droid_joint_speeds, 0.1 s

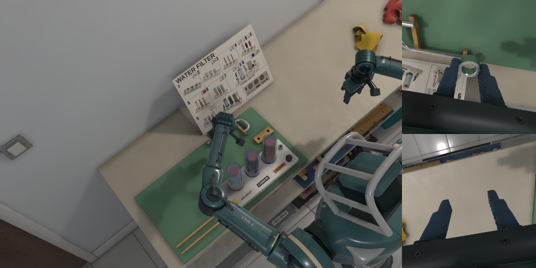R joints 102 78 -82 117 102 -107 40, 361 -360 1062, 0 0 -100, 0 100 0, 54. L joints 98 19 -103 71 90 -74 50, 603 93 961, 24 0 -97, 5 100 1, 29. Torso joints 383. Base. Camera -45 462 2393, 44 -20 -88, -62 -78 -13

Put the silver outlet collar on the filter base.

[-0.01, 0.00, -0.01, 0.00, -0.01, 0.01, 0.00, 0.51, 0.18, -0.21, 0.02, 0.18, 0.00, -0.29, 1.07, 1.00, 0.005, 0.000, 0.000, 0.00]
